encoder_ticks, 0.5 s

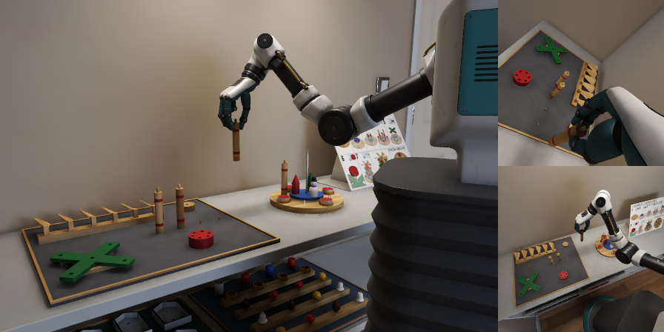R joints 55 9 84 41 -112 -37, 593 -203 1090, 0 0 -100, 58 82 0, 12, tips 16 33 124, 24 60 125, 6 59 126, -10 43 56, -22 42 51. Torso joints 377. Base. Camera 37 801 1205, 45 -87 -20, -89 -46 0
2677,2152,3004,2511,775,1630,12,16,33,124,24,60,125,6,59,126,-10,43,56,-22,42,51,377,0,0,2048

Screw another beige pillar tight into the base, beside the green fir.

2677,2153,3006,2512,774,1631,0,15,42,121,23,56,124,6,53,123,-11,42,56,-21,41,51,377,30,-15,1900
